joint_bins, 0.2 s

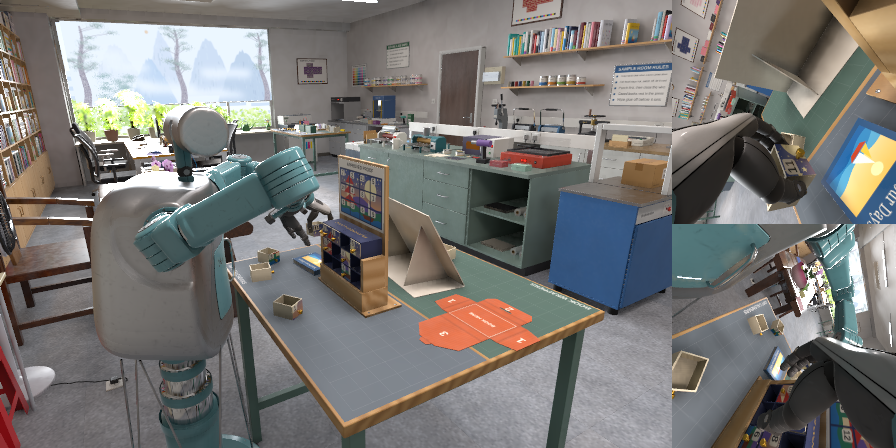R joints 129 23 -105 124 95 -32 -13, 361 60 228, 39 14 -91, -35 94 0, 68, tips 15 5 125, 21 88 125, 4 88 126. L joints 117 77 -115 127 48 -86 67, 449 421 133, -11 32 -94, -94 -33 0, 48, tips 15 -15 124, 21 -78 125, 4 -78 125. Torso joints 283. Base. Camera 310 -1085 628, 13 94 -30, 99 -14 -3

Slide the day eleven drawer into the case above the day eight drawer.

127 128 128 127 129 128 126 182 128 128 128 128 128 128 128 128 128 127 127 128 127 128 128 128 89 128 128 128 128 128 128 128 128 128 128 99 101 128
